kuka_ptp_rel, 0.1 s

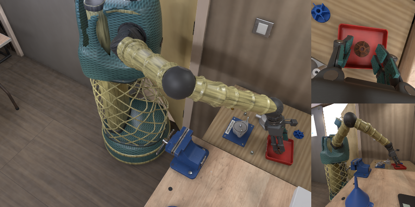R joints 126 47 31 94 -91 -42 -119, 875 -444 64, 43 -10 -90, -27 -96 -2, 56. Torso joints 613. Base. Camera 468 -1265 1199, -15 62 -77, 97 23 0

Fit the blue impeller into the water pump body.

PTP_REL {A1 -0.89, A2 -1.40, A3 1.48, A4 -2.61, A5 4.51, A6 -2.56, A7 0.75}
